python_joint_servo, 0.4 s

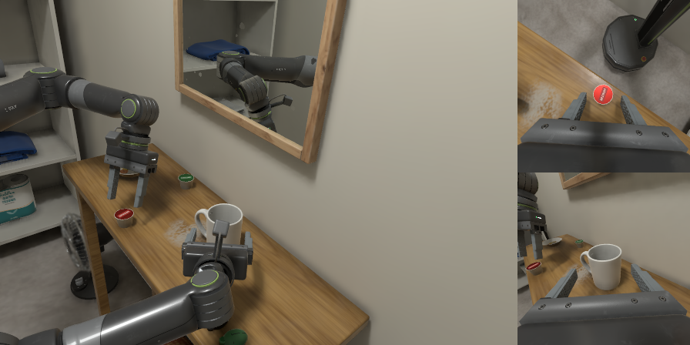R joints 66 -21 35 70 -65 104, 603 293 85, -7 97 -24, 100 7 0, 100. L joints 2 89 114 112 -88 -81, 358 409 69, -10 -37 -92, -96 27 0, 63. Torso joints 558. Camera 677 -289 581, -1 87 -50, 99 7 9
right.servo_j([1.147, -0.362, 0.610, 1.221, -1.140, 1.816])
right.gripper.move(0.100)
left.servo_j([0.034, 1.556, 1.987, 1.957, -1.544, -1.419])
left.gripper.move(0.063)
torso.move(0.558)

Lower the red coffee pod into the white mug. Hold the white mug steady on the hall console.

right.servo_j([1.305, -0.382, 0.323, 1.364, -1.031, 1.667])
right.gripper.move(0.094)
left.servo_j([0.027, 1.477, 2.008, 1.876, -1.561, -1.386])
left.gripper.move(0.057)
